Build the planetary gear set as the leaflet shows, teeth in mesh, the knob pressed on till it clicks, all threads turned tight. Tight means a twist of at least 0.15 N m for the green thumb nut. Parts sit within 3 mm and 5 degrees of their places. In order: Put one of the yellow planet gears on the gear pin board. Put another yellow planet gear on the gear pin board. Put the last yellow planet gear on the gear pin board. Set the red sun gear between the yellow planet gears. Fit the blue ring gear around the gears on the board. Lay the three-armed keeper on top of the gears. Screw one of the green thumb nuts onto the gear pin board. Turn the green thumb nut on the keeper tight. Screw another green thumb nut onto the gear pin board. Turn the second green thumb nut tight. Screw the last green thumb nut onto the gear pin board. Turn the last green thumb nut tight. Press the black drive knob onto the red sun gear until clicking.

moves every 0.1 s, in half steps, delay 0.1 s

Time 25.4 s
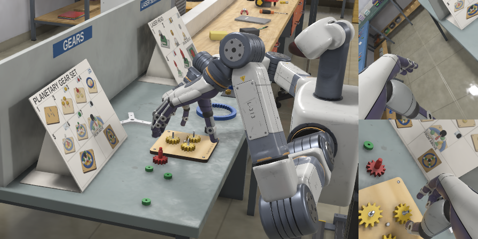C521 R506684714499600500404499473031t515515624i515578625m507544572r490540562l478539556e595648770 L510620541500600500596500472096t515512623i521394624m504394625r487393622l472396602e559641500

Rr500500502
Rr500500502l500500502
Rt500499500i500502500m500500501
Rt500493501i501508501m499500512
Rt500484501i504516501m498514535
Rt500477499i505523499m499537546r500500501
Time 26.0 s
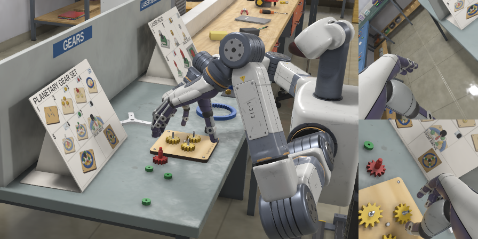C521 R506684714499600500404499473033t515514625i515581626m506543577r490540565l478539559e595648770 L510620542500600500596500472096t515512623i521394624m504394625r487393622l472396602e559641500

Rt500479498i506516499m501557537l501500501
Ri505511498m502542518
Rm501526502
Rm500512499
